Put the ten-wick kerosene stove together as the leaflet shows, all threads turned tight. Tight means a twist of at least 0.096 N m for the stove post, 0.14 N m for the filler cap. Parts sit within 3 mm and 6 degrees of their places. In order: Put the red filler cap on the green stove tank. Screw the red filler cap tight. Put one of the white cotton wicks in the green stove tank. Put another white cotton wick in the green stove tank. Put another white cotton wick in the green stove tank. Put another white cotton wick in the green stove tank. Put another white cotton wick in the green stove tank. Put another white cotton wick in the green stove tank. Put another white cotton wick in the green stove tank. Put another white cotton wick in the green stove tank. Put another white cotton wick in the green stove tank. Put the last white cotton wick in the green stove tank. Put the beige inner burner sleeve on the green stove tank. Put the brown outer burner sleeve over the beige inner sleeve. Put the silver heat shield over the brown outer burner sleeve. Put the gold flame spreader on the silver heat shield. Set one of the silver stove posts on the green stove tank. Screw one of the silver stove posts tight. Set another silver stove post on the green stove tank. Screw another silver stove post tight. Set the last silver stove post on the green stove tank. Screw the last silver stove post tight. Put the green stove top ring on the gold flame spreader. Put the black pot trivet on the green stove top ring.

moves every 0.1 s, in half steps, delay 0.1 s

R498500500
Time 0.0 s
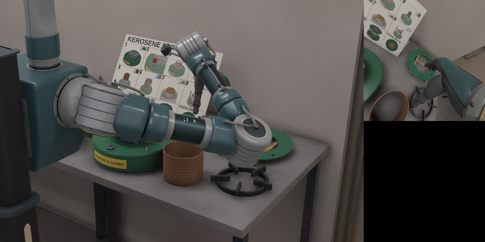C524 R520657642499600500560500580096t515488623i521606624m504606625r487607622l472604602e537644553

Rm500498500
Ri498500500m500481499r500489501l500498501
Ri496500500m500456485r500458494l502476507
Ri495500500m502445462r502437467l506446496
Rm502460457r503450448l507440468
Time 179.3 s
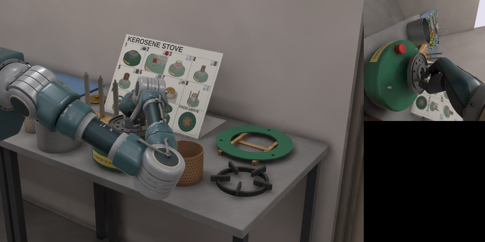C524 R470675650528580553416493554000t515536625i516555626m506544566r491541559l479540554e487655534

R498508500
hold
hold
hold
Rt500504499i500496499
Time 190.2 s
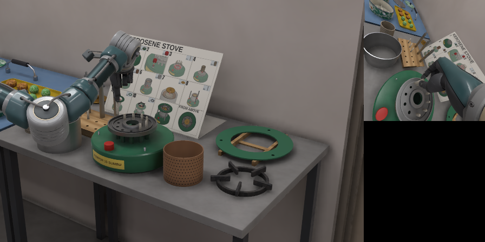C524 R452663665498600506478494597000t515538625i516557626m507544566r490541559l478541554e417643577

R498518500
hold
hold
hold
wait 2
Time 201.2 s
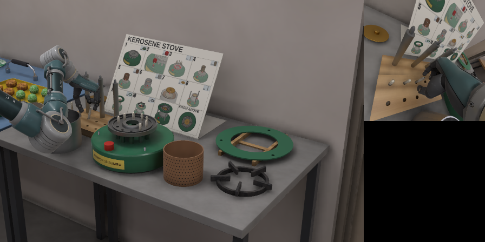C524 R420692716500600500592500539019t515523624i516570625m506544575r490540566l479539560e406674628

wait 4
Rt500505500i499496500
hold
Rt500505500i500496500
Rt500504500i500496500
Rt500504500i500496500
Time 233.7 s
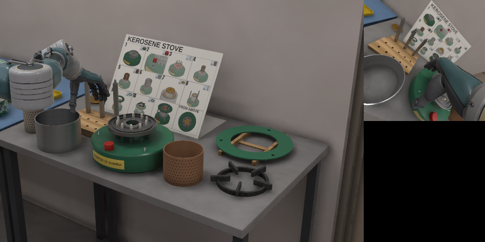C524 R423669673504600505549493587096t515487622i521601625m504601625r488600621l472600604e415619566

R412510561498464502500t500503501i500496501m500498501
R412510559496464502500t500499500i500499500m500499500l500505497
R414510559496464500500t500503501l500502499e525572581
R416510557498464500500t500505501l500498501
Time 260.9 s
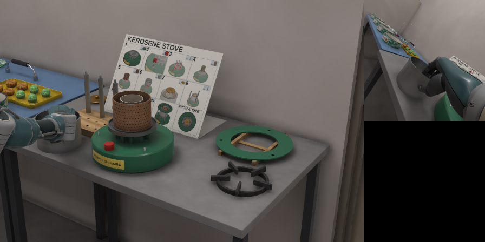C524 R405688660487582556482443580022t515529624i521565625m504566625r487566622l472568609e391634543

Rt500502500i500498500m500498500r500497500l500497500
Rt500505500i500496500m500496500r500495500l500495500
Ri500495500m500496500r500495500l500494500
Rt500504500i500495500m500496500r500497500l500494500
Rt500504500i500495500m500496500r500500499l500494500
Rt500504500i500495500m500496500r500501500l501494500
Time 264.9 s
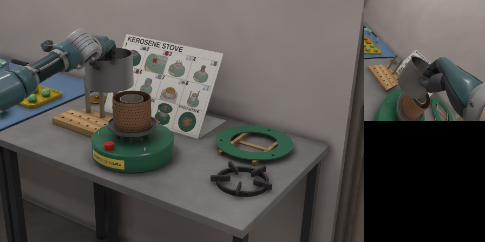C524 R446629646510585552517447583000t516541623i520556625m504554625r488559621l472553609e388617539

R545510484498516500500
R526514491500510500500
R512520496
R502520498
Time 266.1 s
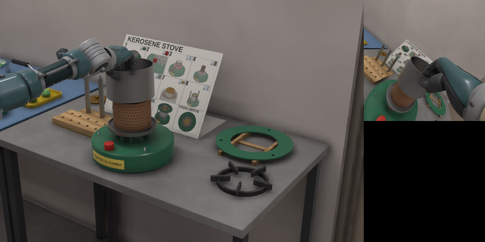C524 R456636643513585550527448581000t516541623i522555625m504554625r488559621l472553609e389616540

R502540506496500502500
R500542506494500502500
R500544506494500502500
R500544506496502502500
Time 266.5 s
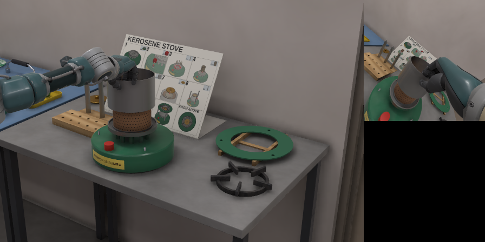C524 R457645645512588547527452583000t515541623i522555625m504554625r488559621l472553609e391616541

R500540506496502500500
R498532504496500500500
R498522504
R498512502
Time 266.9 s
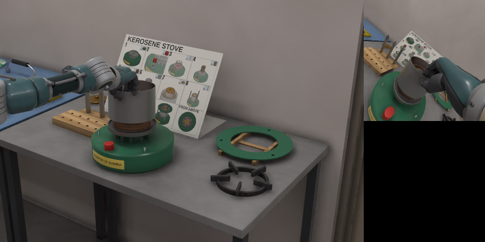C524 R457653645511589544528455584000t515541623i522555625m504554625r488559621l472553609e392616542

R498504500500500500500
hold
hold
hold
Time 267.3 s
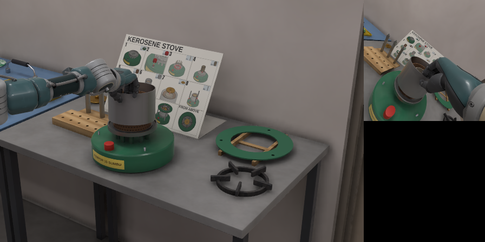C524 R457653645511589544528455585000t515541623i522555625m504554625r488559621l472553609e392616542

R500500500500500500500t501514495m501494497
R502504500500500502500
R502508500
R500510500500500502500
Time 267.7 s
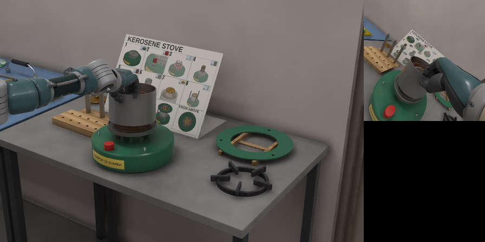C524 R458654645510589544529455585000t516540624i522555625m504553625r488559621l472553609e392617543

R498510500
R498510500
R498508500
hold
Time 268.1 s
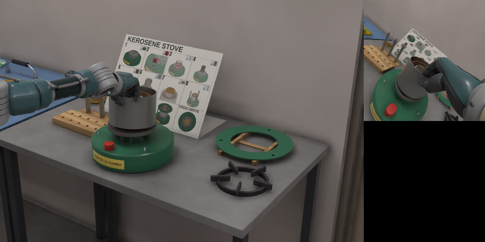C524 R458656645510590543529456585000t516540624i522555625m504553625r488559621l472553609e393617543

hold
hold
Rt500507498i499494498m500497499r500499500
R498498502t500499500i500499500m500499500r500500501
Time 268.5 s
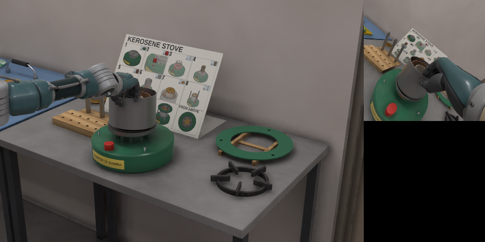C524 R458656645510590543529456585000t516540624i522555625m504553625r488559621l472553609e393617543

Ri500501500m500501500r500501500l500501500
Rt500499500i500501500m500502500r500502499l500502500
Rt500499500i500502500m500503500r500503499l500503500
Rt500498500i500503500m500503500r500503500l500504500
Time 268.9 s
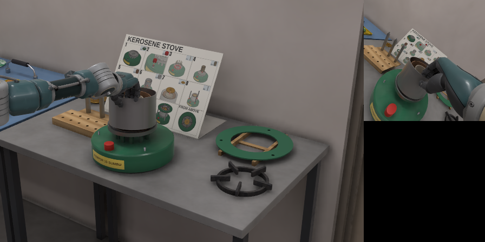C524 R458656645510590543529456585004t516537624i522557625m504556625r488561621l472554609e393617543

R498500500t500492500i500509500m500509500r500508501l500508500
R498498502t500491499i500507500r500506501l500508500
R498492502t499492499m500506500r500503500l500507500
R498484502t499496500i500502500r500498500l500507500
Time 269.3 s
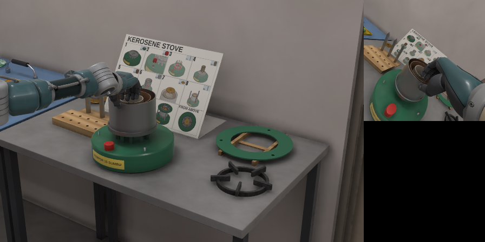C524 R458655645510589544529455585022t515528624i522564625m504564625r488568622l472563609e393617543

R498476500t500500501m500501500
R498470500
R498476500t500502500
R498484500i499500500
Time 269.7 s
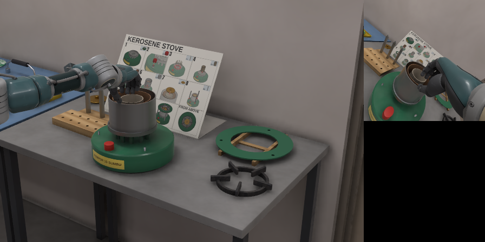C524 R458650645510589544529456585023t515528625i522565625m504565625r488566622l472568609e392616543

R498492500
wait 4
R498500502t500499500i500502501
Rt500491502i500512503m500492494r500495497l500498499
Rt499476502i497526502m501481477r501482485l503487494
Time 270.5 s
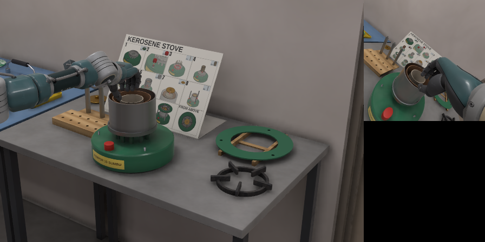C524 R458648645510589544529455585024t515528624i521567626m504565625r488565621l472568609e392616543

Rt500466499i495533498m502480461r502476467l507474479
Rt500470497i495527496m502489464r502481453l507474462
Rm501497477l503488462
Rm500499490r500500481l500498477
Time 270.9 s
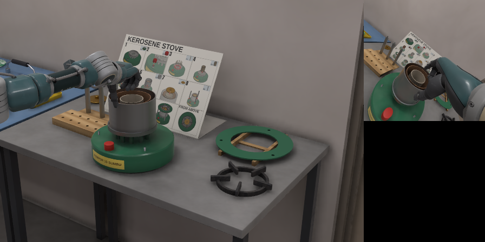C524 R458648645510589544529455585067t515492624i516603625m506543583r490539577l480539578e392616543

Rm500500494r500502495l500500491
Rr500501497l500500498
Rl500500498
Rm500500499l500500498
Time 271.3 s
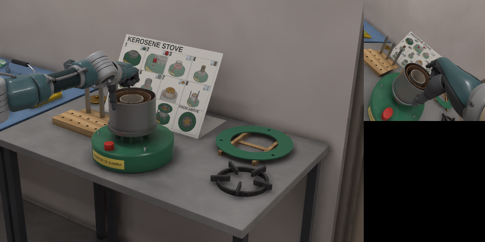C524 R458648645510589544529456585071t515488623i515604624m506543575r490540567l478539562e392616543

R498494504t501505501i500495501l500500497
R496482508498502500500t501510501i500489501
R491472526496504500500t500513501i500488501
R482468551494506502500t500513500i500492499
R477474577494510504500t500512500i500492499
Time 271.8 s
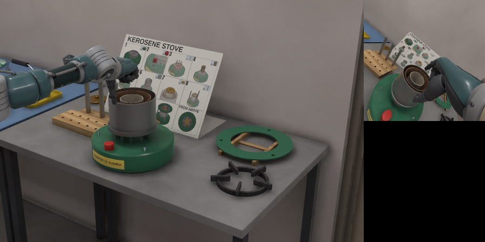C524 R457644648510590542531457585052t515500624i515591626m506543574r490540566l478539560e395613545

R472484595492514506500t500512500i500490500
R468494603490516506500t500513500i500488500
R466500605490516506500t500511500i500488500
R468504605492516504500t500509500i500489500
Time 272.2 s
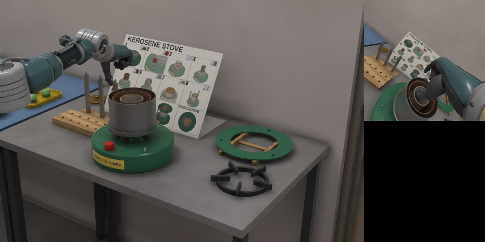C524 R451641669510593535541464584031t515515624i515579626m506543574r490540566l478539560e408613557

R470506605492516504500t500507500i500495500
R472508605492518504500t500502500i500496500
R472510605492518504500t500503500
R470512605492516504500t500503499i500493499m500500499r500500499
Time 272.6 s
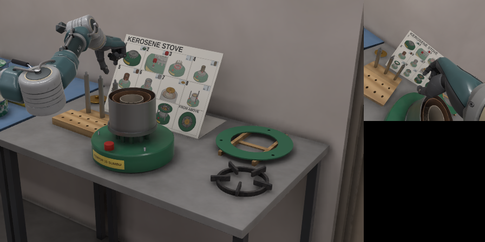C524 R445643691510596527552472581019t515523625i515571626m506543574r490540566l478539560e422624580

R468514603492516506500t500502500i500499500m500501500r500501500e535530629
R468516603492516506500e523522631
R470516603492514504500m500500501e513514629
R470520601492514504500
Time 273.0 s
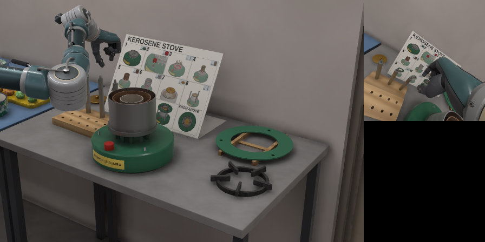C524 R438646713508598520562480575017t515525624i516569626m506544574r490541566l478539560e428630609

R470522597492514504500
R470524595492514504500r500499500
R470528593492514504500
R472530591494514504500
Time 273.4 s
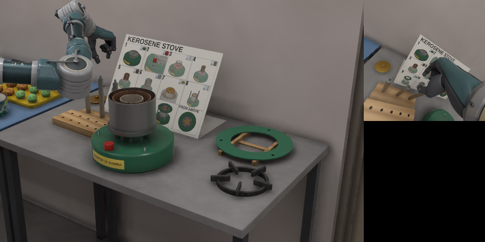C524 R432651734506599512570487570017t515525625i516569626m506543575r490540566l478539560e424632634

R473534587494514504500
R475538585494512504500
R475542581494512504500
R477546575494512504500e451498582
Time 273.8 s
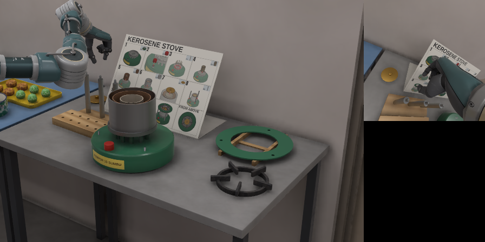C524 R427658753503600506577493563017t515525625i516569626m506543575r490540566l478539560e415633655

R477550569496510502500
R480556563496508502500
R482564555496508502500
R486566545498508502500
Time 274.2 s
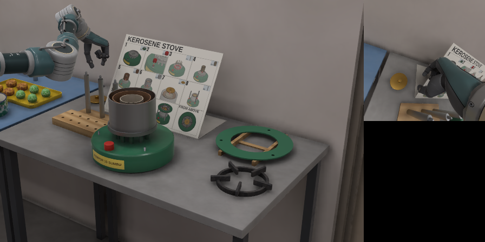C524 R422670767501600501582498558017t515525625i516569626m506543575r490540566l478539560e404634670

R489570536498506502500
R491572524
R493572516500502500500
R498560508
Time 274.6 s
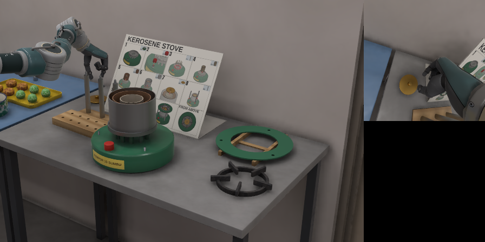C524 R420685774500600499584501555017t515525625i516569626m506543575r490540566l478539560e395639677

R498546502
R498526500
hold
R498502498
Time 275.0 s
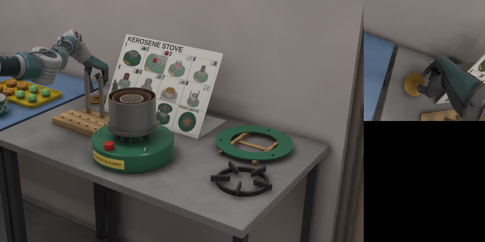C524 R420693775500600500584501554017t515525625i516569626m506543575r490540566l478539560e393641677

hold
hold
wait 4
R498498498
hold
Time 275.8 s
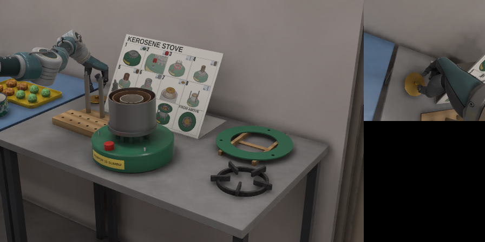C524 R420693775500600500584500554017t515525625i516569626m506543575r490540566l478539560e393641677

R498500498
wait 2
R496510498
R494520498
R494532498
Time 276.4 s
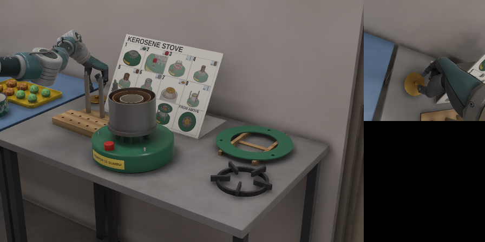C524 R420694775500600500584500554017t515525625i516569626m506543575r490540566l478539560e393642677

R496536498e494508502
R498532498
R498520498
R498510498
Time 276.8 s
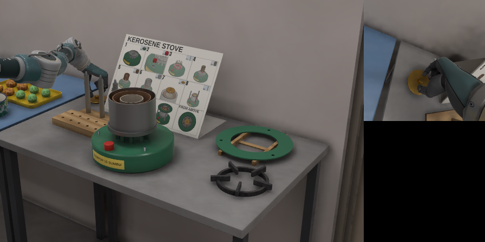C524 R420701774500600500584500554017t515525625i516569626m506543575r490540566l478539560e392644677

R498504498
hold
R498500500
hold
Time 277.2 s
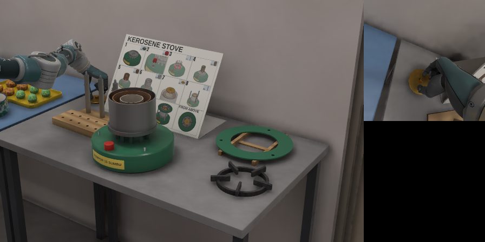C524 R420702774500600500584500554017t515525625i516569626m506543575r490540566l478539560e392644677

hold
Rt500503500i500497500
Rt500506500i500495500
Ri500494500
Rt500505500i500494500
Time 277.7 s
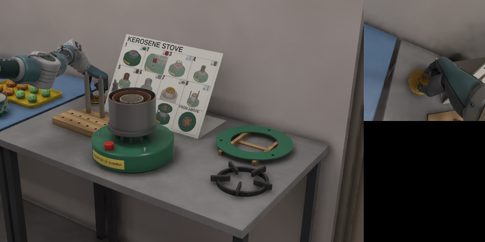C524 R419702774500600500584500554010t515529625i516565626m506543575r490540566l478539560e392644677

Rt500504500i500494500
Rt500505500i500494500
Rt500505500i501494500
Rt500503499i501496499m500500499
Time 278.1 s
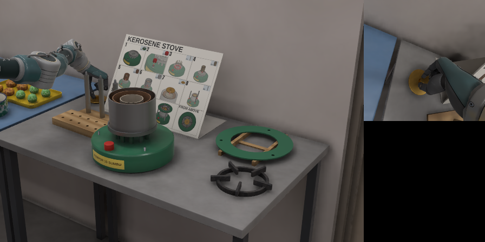C524 R419701774500600500584500554004t515533625i516560626m506543575r490540566l478539560e392644677

Rt500507497i501492497m500500497r500501498l501500498
Rt501509497i501491496r500500497
Rt501511497i501490497m500500497r500500497l501501497
Rm500500497r500500497
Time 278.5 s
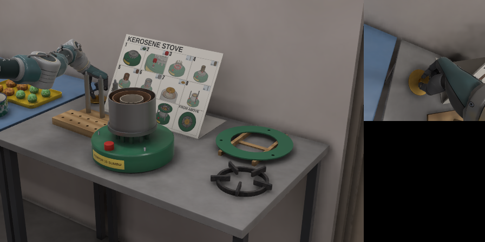C524 R419702774500600500584500554003t515533624i516559626m506544572r490540564l479539557e392644677

Rm500500497r500500497l501500498
Rm500500497r500500497l500500498
hold
R498498498t501510497m500500497r500500497l500500498
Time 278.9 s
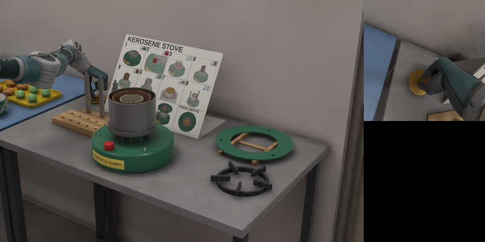C524 R419702774500600500584500554003t515533624i516559626m506544568r490540560l479540555e392644677

R498484498
R498466498m500500497r500501497l500501498
R500440494
R502420488m500500497l500501498
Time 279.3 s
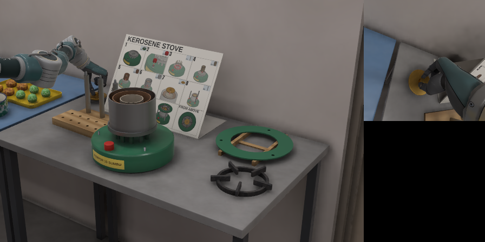C524 R420695774500600500584500554003t515533624i516559626m507544565r490541557l479541552e394642676

R507404478500502498500m500501498r499501499
R511400466
R518402453e552460460
R520410441500502500500r500502499l500501500
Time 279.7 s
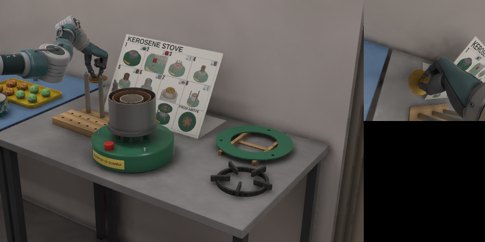C524 R422674767501600500585499553004t515533624i516559626m507545563r490541556l478541551e404635670

R525420429498504500500
R527430421498504502500
R531440413500504502500
R534448409500504500500
